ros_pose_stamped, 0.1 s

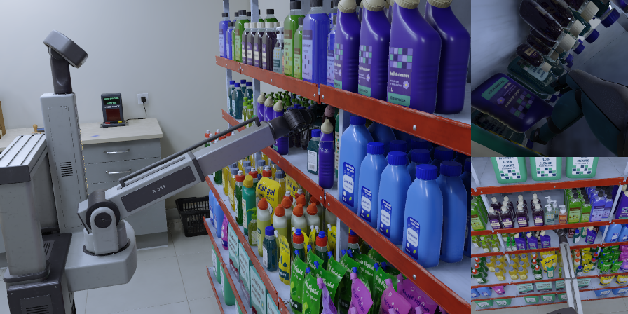R 955 135 458, 100 -5 -7, 5 100 0, 93, tips 15 -10 122, 21 104 119, 4 105 123, -13 106 119, -28 102 98. Base. Camera 167 -1565 832, 21 94 -27, 97 -23 -4
pose: {position: {x: 0.9553, y: 0.1347, z: 0.4578}, orientation: {x: 0.019, y: 0.732, z: -0.015, w: 0.681}}
gripper: {position: 0.0931}
thumb: {thumb_x: 0.0148, thumb_y: -0.0099, thumb_z: 0.1220}
index: {index_x: 0.0211, index_y: 0.1037, index_z: 0.1190}
middle: {middle_x: 0.0035, middle_y: 0.1050, middle_z: 0.1229}
ring: {ring_x: -0.0125, ring_y: 0.1057, ring_z: 0.1191}
little: {little_x: -0.0284, little_y: 0.1017, little_z: 0.0983}
base: {forward: 0.0000, left: 0.0000, turn_left: 0.000}

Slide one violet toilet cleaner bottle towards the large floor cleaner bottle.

pose: {position: {x: 0.9778, y: 0.1282, z: 0.4558}, orientation: {x: 0.031, y: 0.732, z: -0.019, w: 0.680}}
thumb: {thumb_x: 0.0152, thumb_y: -0.0099, thumb_z: 0.1221}
index: {index_x: 0.0210, index_y: 0.1035, index_z: 0.1188}
ring: {ring_x: -0.0126, ring_y: 0.1059, ring_z: 0.1191}
little: {little_x: -0.0284, little_y: 0.1020, little_z: 0.0989}
base: {forward: 0.0002, left: 0.0001, turn_left: 0.000}
